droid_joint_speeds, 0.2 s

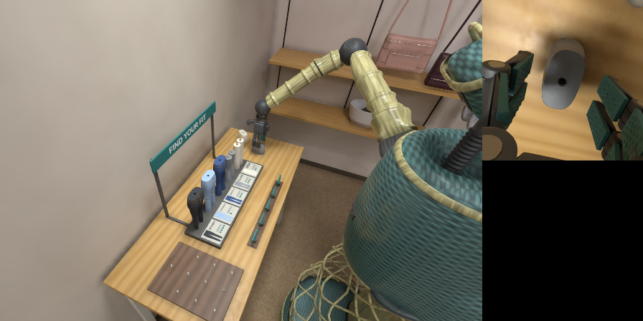R joints 135 58 10 101 -72 -49 27, 653 -570 72, 1 0 -100, -12 -99 0, 68. Torso joints 720. Camera 413 579 963, 21 -71 -67, -95 -32 4

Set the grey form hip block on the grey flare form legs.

[-0.18, -0.04, 0.02, -0.04, -0.01, 0.15, 0.02, 0.39, 0.000]
